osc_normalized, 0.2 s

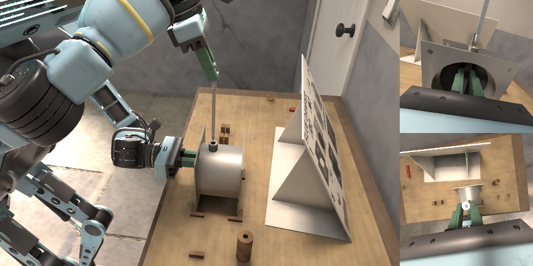R 577 24 357, 38 6 -92, 17 -99 0, 17. L 570 24 119, 100 9 0, 9 -100 1, 13. Base. Camera 704 -557 637, -21 78 -59, 97 25 -1

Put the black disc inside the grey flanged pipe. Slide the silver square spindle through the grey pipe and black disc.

[-0.004, -0.001, -0.009, 0.000, 0.000, 0.000, 0.99, 0.000, 0.000, 0.000, 0.000, 0.000, 0.000, 1.00, 0.000, 0.000, 0.000]
